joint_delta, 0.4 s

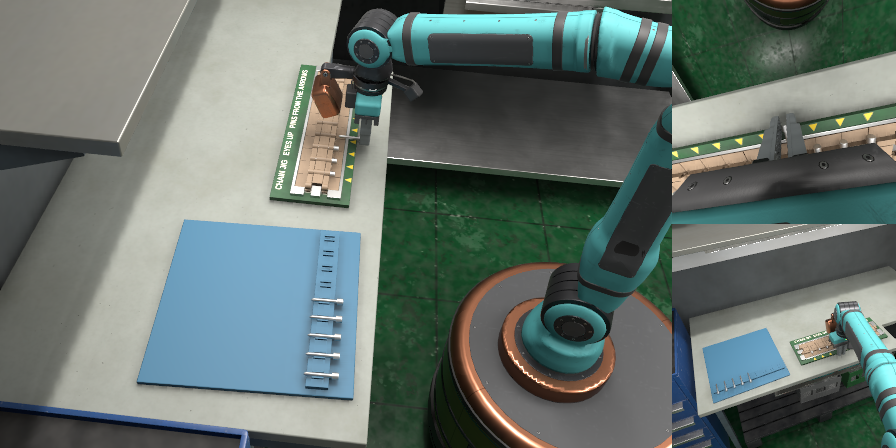R joints 26 -7 112 0 75 -17, 524 -229 30, 0 0 -100, 16 99 0, 9. Camera 684 813 896, -7 -68 -73, -100 6 5

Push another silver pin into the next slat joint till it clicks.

R497509492499504489491
